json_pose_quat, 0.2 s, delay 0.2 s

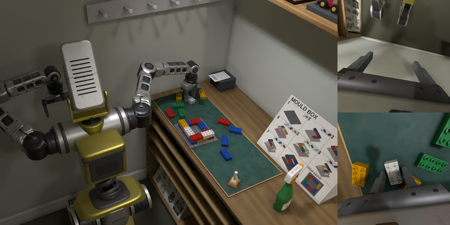R 330 -652 27, 0 0 -100, -22 98 0, 46. L 333 73 175, 0 0 -100, 0 100 0, 110. Base. Camera -1031 236 1216, 68 -38 -63, -46 -89 3
{"right": {"position": [0.330, -0.652, 0.027], "rotation": [0.001, 0.110, -0.994, 0.002], "gripper": 0.046}, "left": {"position": [0.333, 0.073, 0.175], "rotation": [0.000, 0.000, -1.000, 0.000], "gripper": 0.110}, "base": [0.000, 0.000, 0.000]}

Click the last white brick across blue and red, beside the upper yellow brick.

{"right": {"position": [0.330, -0.653, 0.027], "gripper": 0.000}}
